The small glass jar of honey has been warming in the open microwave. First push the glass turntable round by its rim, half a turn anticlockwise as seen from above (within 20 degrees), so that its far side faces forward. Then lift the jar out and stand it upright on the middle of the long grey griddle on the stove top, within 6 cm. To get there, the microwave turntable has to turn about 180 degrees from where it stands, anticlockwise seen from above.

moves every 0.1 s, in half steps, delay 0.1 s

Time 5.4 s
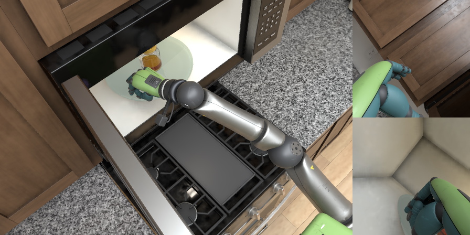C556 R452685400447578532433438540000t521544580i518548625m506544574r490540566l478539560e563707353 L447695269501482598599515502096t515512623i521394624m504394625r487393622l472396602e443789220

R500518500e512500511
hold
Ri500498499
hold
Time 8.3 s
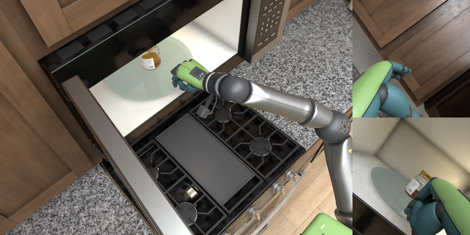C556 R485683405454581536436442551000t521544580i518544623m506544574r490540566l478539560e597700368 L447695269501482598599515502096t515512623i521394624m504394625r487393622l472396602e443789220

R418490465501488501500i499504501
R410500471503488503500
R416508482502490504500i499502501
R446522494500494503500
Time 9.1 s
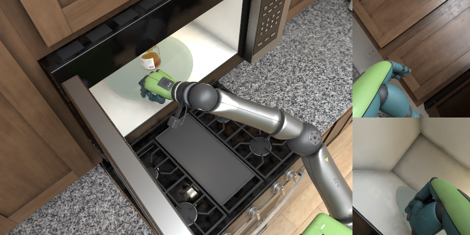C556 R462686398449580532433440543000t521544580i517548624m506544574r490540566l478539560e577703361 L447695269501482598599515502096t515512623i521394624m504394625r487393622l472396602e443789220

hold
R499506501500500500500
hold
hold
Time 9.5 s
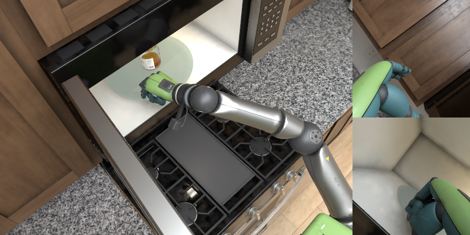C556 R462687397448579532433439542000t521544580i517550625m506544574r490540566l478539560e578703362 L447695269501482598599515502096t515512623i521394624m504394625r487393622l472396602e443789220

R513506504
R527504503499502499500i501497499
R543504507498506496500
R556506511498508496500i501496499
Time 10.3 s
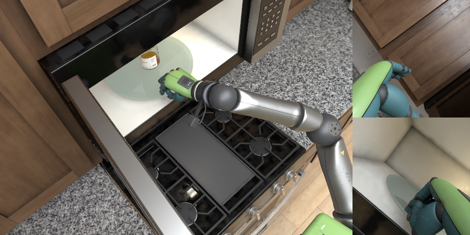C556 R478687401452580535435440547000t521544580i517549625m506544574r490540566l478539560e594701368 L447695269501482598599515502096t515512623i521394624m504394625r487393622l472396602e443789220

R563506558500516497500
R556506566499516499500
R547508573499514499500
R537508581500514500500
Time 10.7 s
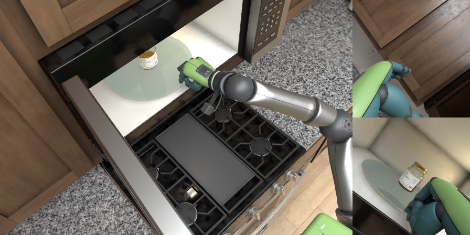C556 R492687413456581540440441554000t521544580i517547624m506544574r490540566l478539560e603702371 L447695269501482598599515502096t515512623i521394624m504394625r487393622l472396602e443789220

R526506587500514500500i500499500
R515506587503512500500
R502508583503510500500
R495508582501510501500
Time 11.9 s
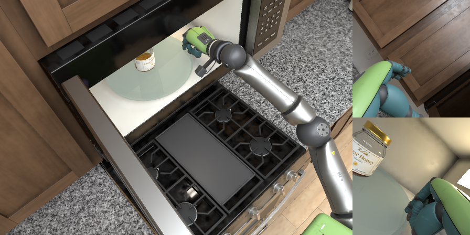C556 R494687448460579547450438561000t521544580i517548624m506544574r490540566l478539560e587707369 L447695269501482598599515502096t515512623i521394624m504394625r487393622l472396602e443789220

R500478503501500501500
R498470496499502507500
R498472487495502514500i500501500
R495480479488504522500
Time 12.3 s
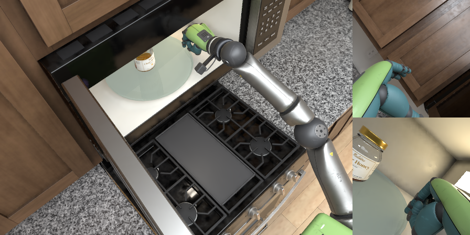C556 R494683448459578547452437561000t521544580i517547624m506544574r490540566l478539560e584706367 L447695269501482598599515502096t515512623i521394624m504394625r487393622l472396602e443789220

R493488475483506528500
R490492472478506529500i500501501
R490492469478506529500
R490492469477506531500
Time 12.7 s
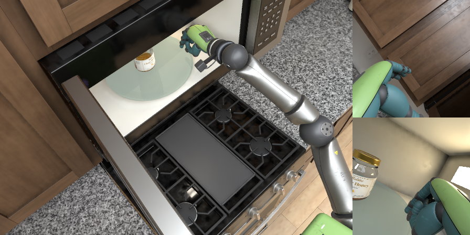C556 R492680442446574540466437570000t521544580i517548624m506544574r490540566l478539560e589705369 L447695269501482598599515502096t515512623i521394624m504394625r487393622l472396602e443789220

R490492469477504531500
R490494469477504531500
R490494469477506531500
R490494469477506531500
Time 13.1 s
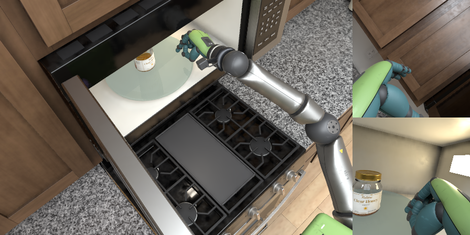C556 R489678435431566531483444581000t521544580i517548625m506544574r490540566l478539560e594705371 L447695269501482598599515502096t515512623i521394624m504394625r487393622l472396602e443789220

R489494471477506531500
R488494469477506531500
R487494467477506531500
R489494468477504531500
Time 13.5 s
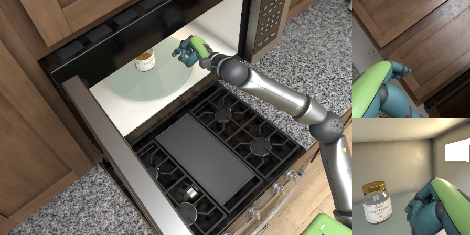C556 R486676428419553525498456590000t521544580i517548625m506544574r490540566l478539560e596705372 L447695269501482598599515502096t515512623i521394624m504394625r487393622l472396602e443789220

R490494469479504532500
R489496471477506531500
R489494468478506529500
R487494467480506528500e499498499
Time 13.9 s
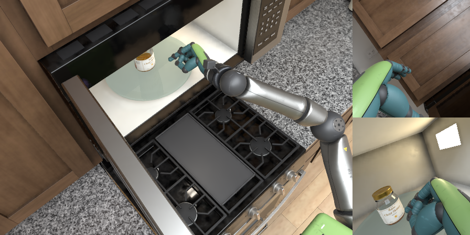C556 R484674422409536521511472595000t521544580i517548625m506544574r490540566l478539560e598706373 L447695269501482598599515502096t515512623i521394624m504394625r487393622l472396602e443789220

R490496472481504526500e499498499
R492496479484502520500
R495498487491502513500
R495500493496502507500
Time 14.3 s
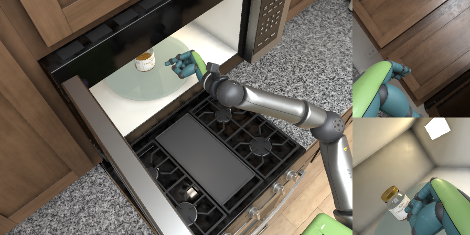C556 R482672416404521520518488598000t521544580i517548625m506544574r490540566l478539560e597706373 L447695269501482598599515502096t515512623i521394624m504394625r487393622l472396602e443789220

hold
R500500500
hold
hold
Rt499500508i499509502m500500504
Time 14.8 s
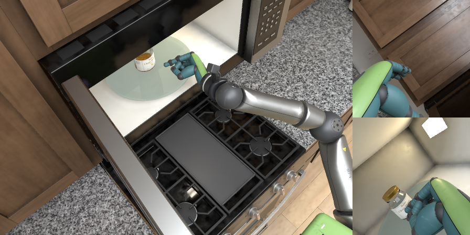C556 R481672415404519520519490598000t521544580i517548625m506544574r490540566l478539560e597707373 L447695269501482598599515502096t515512623i521394624m504394625r487393622l472396602e443789220

Rt498491529i499527504m499503520r500499513l501498505
Rt495467542i501540503m498525542r498511539l500501526
Rt495449533i503544498m498548543r496547553l497525546
Rt496455515i502528497m499557528r496564539l493561537
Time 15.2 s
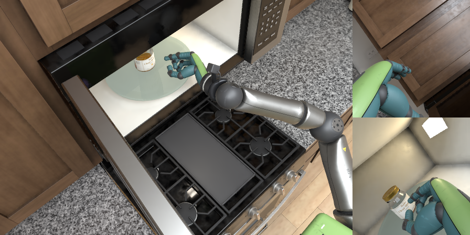C556 R481672415404519520519490598026t518526617i517581629m505555608r489542595l479536578e597707373 L447695269501482598599515502096t515512623i521394624m504394625r487393622l472396602e443789220

Rt498473501i503518496m500533510r500548516l494562515
Rt499489498m500518500r501525500l498537497
Rt500496499m500508499r501511498l501512495
Rl500506497
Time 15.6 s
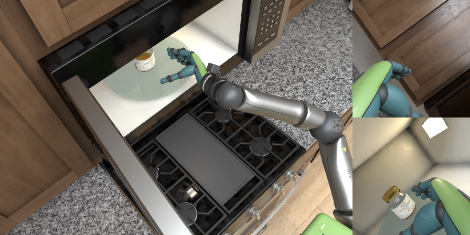C556 R481672415404519520519490598096t515489623i521604625m504602626r488602623l472600605e597707373 L447695269501482598599515502096t515512623i521394624m504394625r487393622l472396602e443789220

R497500503t500501500i500501500m500501500r500502499l500503498
R486502515t500501500
R471504528501500501500
R458508543503500503500l500499501
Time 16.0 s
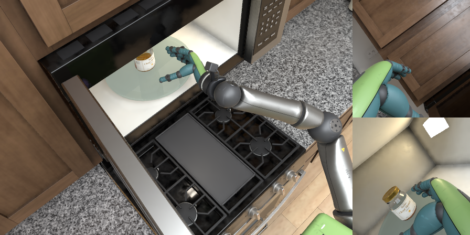C556 R479672417404519520519490598096t515489623i521604625m504605625r488606621l472603603e595707372 L447695269501482598599515502096t515512623i521394624m504394625r487393622l472396602e443789220

R451508550503500506500
R454506544l500500501
R458506537503500503500l500501500
R460504528
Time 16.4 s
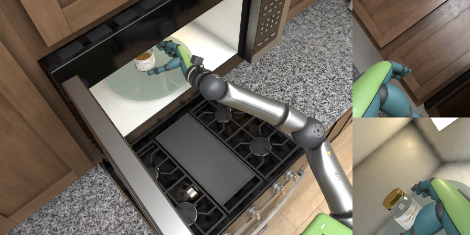C556 R469674426403516520519489598096t515489623i521605625m504605625r488606621l472602604e584710370 L447695269500482598599515502096t515512623i521394624m504394625r487393622l472396602e443789220

R461502524
R465502520
R471502517
R485502510
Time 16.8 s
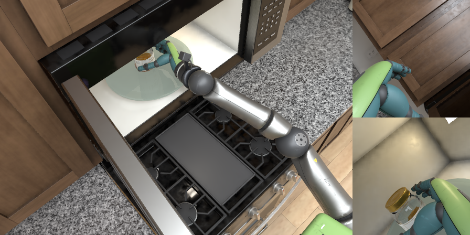C556 R462675432403516520518488598096t515489623i521605625m504605625r488606621l472603603e571711363 L446695269500482598599515502096t515512623i521394624m504394625r487393622l472396602e443789220

hold
hold
hold
Rt500507501i500495501m500497500r500497500l500499500
Rt500509501i500493501m500495500r500494500l500498501
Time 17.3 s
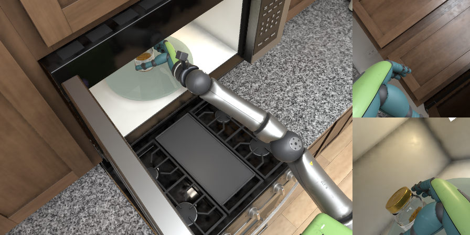C556 R460675432403515520519488598096t515489623i521604625m504605625r488605621l472603603e566712360 L446695269501482598599515502096t515512623i521394624m504394625r487393622l472396602e443789220

Rt500508501i500494500m500495500r500494500
Rt500506500i500496500m500495500r500494500
Rt500506500i500496500m500495500r500494500
Rt500505500i500495500m500495500r500494500
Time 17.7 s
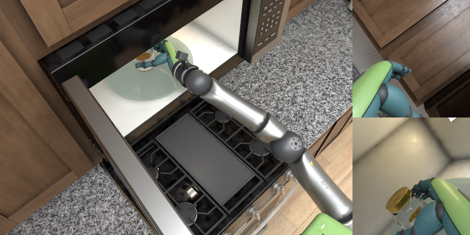C556 R460675432403515520519488598082t515500624i521596625m504599625r488598621l472601604e566712360 L447695269501482598599515502096t515512623i521394624m504394625r487393622l472396602e443789220

Rt500506500m500495500r500494500l500503499
Rt500506500i500496500m500495500r500494500
Rt500506500i500495500m500495500r500494500
Rt500505500i500495500m500495500r500494500
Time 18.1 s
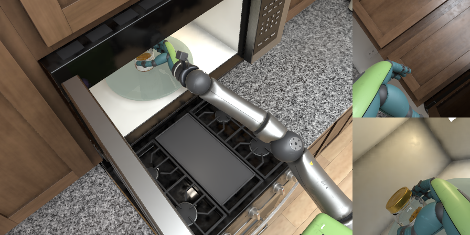C556 R460675432403515520519488598069t515507624i521591625m504592625r488590621l472603603e566712360 L447695269501482598599515502096t515512623i521394624m504394625r487393622l472396602e443789220

Rt500499500i500495500m500495500r500495500
Rt500499500i501500500m500495500r500495500
Rt500506500i500497500m500499500r500498500l500499501
Rt501523498i500491500m500497500
Rt502537493i499482499m500493499r500496500l500498501
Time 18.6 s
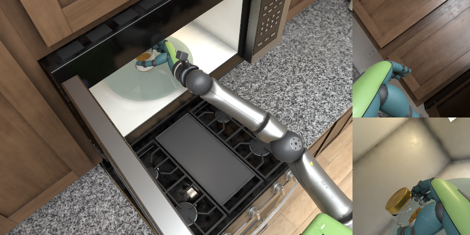C556 R460675432403515520519488598066t515507624i521588625m504587625r488584621l472602603e566712360 L447695269501482598599515502096t515512623i521394624m504394625r487393622l472396602e443789220

Rt502539492i500480499m500491499r500495500
Rt502538491i499478498m500488498r500494500l500501500
hold
Rl500499500
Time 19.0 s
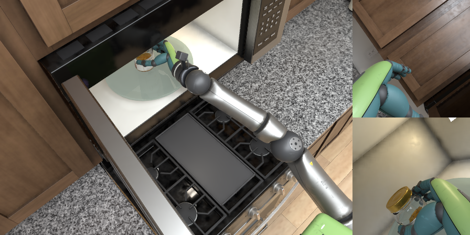C556 R460675432403515520519488598061t516511624i521587625m504588625r487585621l472601604e566712360 L447695269501482598599515502096t515512623i521394624m504394625r487393622l472396602e443789220

Rl500498501
Rr501494500l500497501
Rt501537491l500497501
Rl500497501
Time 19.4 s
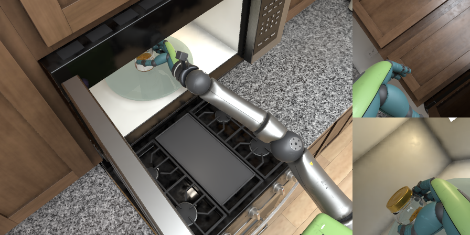C556 R460675432403515520519488598061t516511624i521587625m504588625r487585621l472597606e566712360 L447695269501482598599515502096t515512623i521394624m504394625r487393622l472396602e443789220

Rt500537491l500496501
Rl499497501
hold
hold
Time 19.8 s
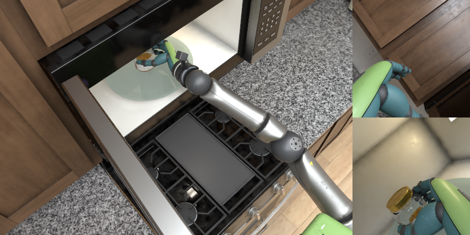C556 R460675432403515520519488598061t516511624i521587625m504588625r487585622l473588610e566712360 L447695269501482598599515502096t515512623i521394624m504394625r487393622l472396602e443789220

hold
hold
hold
R500498500
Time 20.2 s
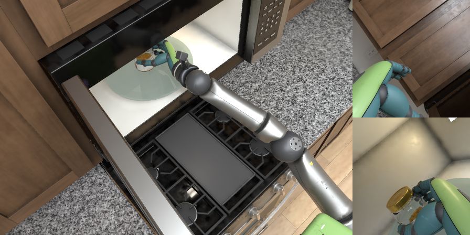C556 R460675432403515520519488598061t516511624i521587625m504588625r487585622l473586610e566712360 L447695269501482598599515502096t515512623i521394624m504394625r487393622l472396602e443789220

R503486500
R508474494
R522472479
R536478468
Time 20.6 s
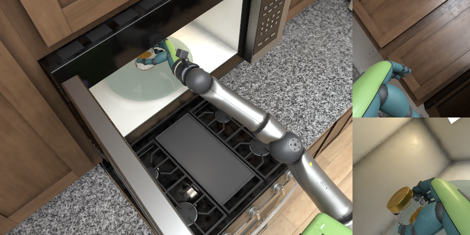C556 R461672432403516520519488598061t515511624i521586625m503588625r487585622l473586610e566711359 L446695269501482598599515502096t515512623i521394624m504394625r487393622l472396602e443789220

R541486470
R531490472
R515496484
hold
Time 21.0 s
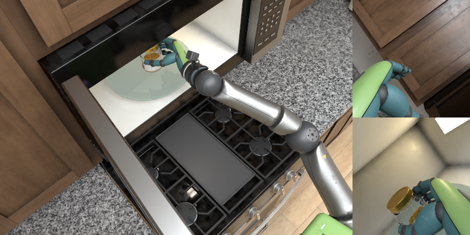C556 R468669426403515521519488597061t515511624i521586625m503588625r487585622l473586610e579708366 L447695269501482598599515502096t515512623i521394624m504394625r487393622l472396602e443789220

R500498500
hold
R501498499
hold
R508498494
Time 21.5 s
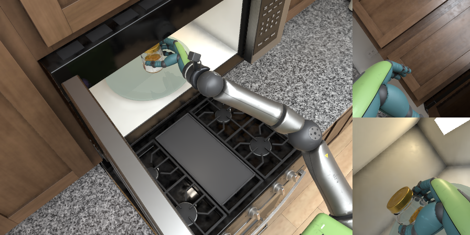C556 R469669425403515520519488598061t515511624i521586625m503588625r487585622l473587610e580708367 L447695269501482598599515502096t515512623i521394624m504394625r487393622l472396602e443789220

R525498482500496500500
R547498467500494500500
R566496455500492500500
R577496443500488500500
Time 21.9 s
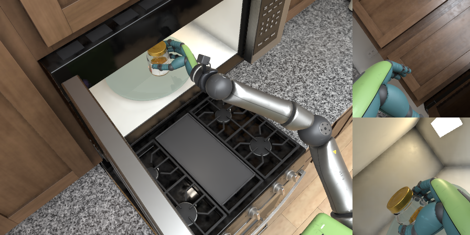C556 R476669420403515518516488598061t515511624i521586625m503588625r487585622l473587610e588707370 L446695269501482598599515502096t515512623i521394624m504394625r487393622l472396602e443789220

R584498439500486500500
R587498436499486499500
R587498436499488499500
R584498436500488500500
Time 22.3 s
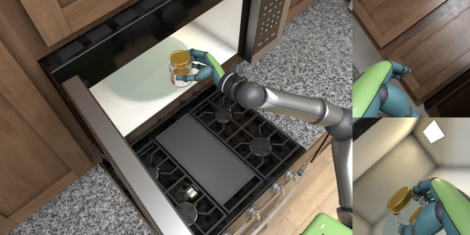C556 R494668407402515509508489599061t515511624i521586625m503588625r487585622l473587610e609708376 L447695269501482598599515502096t515512623i521394624m504394625r487393622l472396602e443789220

R587500436500486500500
R580516443499486499500e588518500
R568546456499484499500t500537491i500478498m501488499e585534502
R547576473500484500500e574552509
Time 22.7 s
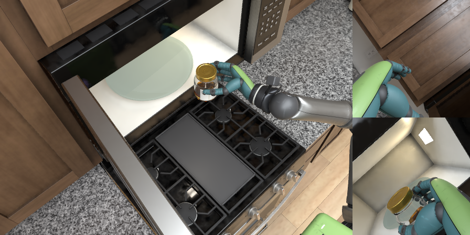C556 R511671393401515500499489599061t515511624i521586625m503588625r487585622l473587610e628711377 L447695269501482598599515502096t515512623i521394624m504394625r487393622l472396602e443789220

R525596493500486500500
R510606504500486500500
R505608507501488499500
R503606508500488500500t503537491
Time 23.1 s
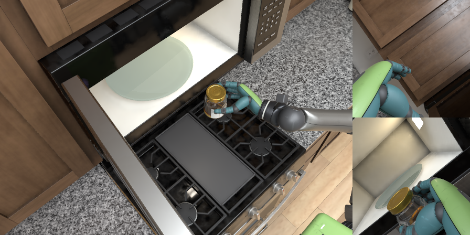C556 R516692392402515490489488599061t513511624i521586626m504588625r487586622l473587610e641724379 L446695269501482598599515502096t515512623i521394624m504394625r487393622l472396602e443789220

R503606508499488499500e531556504
R503606511499490499500e530552500
R500606511500490500500e524554501
R499606513500490500500t505537491l500501500e517558502
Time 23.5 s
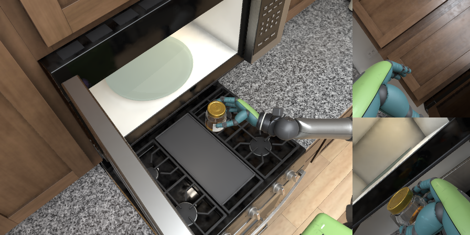C556 R517715393403515483481489598061t513511624i521586626m504588625r487586622l472588610e648736380 L447695269501482598599515502096t515512623i521394624m504394625r487393622l472396602e443789220

R496606513500492500500e513558501
R495606517500494500500
R492604517499494499500
R491604519499494499500e494584500
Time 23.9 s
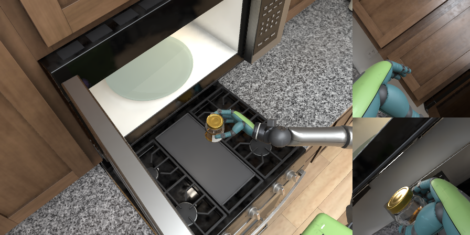C556 R516738396404515477475488596061t514511624i521586626m504588625r487585622l472588609e651749380 L447695269501482598599515502096t515512623i521394624m504394625r487393622l472396602e443789220

R488604519500494500500e488600495
R487602520500496500500e484600491
R485602522500496500500e484596485
R485600522500496500500e481590482
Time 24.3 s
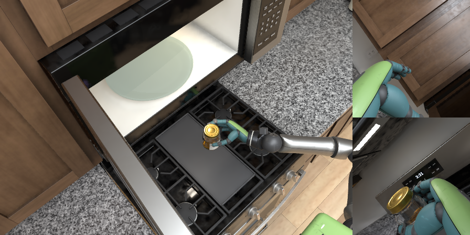C556 R513761401405516473471489595061t515511624i521586626m504588625r487585622l472588609e649769379 L447695269501482598599515502096t515512623i521394624m504394625r487393622l472396602e443789220

R487604523500496500500e479584478
R487602523500496500500e479574478
R485604522e477564478
R487594520500498500500e478550482
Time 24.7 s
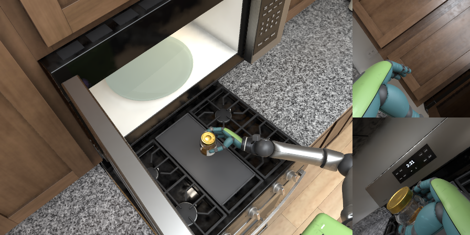C556 R510784406406516470468489594061t515511624i521586626m504588625r487585622l472588609e645787375 L447695269501482598599515502096t515512623i521394624m504394625r487393622l472396602e443789220

R491586513e481540485
R495570509500498500500e487530488
R497552503
R500538500
